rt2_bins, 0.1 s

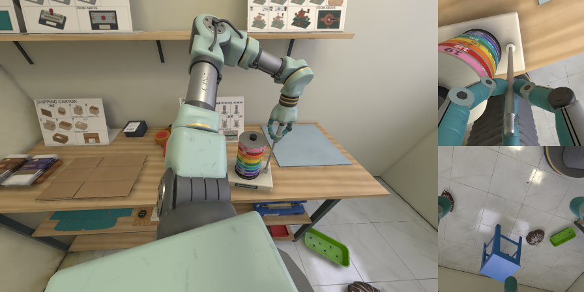R 281 -518 320, 0 0 -100, 42 91 0, 140, tips 0 -79 146, 67 39 146, -68 39 147. L 411 476 275, 0 0 -100, 99 -10 0, 8, tips 0 11 147, 11 -6 147, -11 -7 146. Base. Head 74 41. Camera 47 81 646, 21 73 -66, 96 -28 0

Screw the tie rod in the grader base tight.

0 128 128 128 128 128 128 5 128 128 128 128 128 128 128 128 128 128 128 128 128 128 89 255 128 131 127 131 126 127 129 129 128 128 128 128 128 128
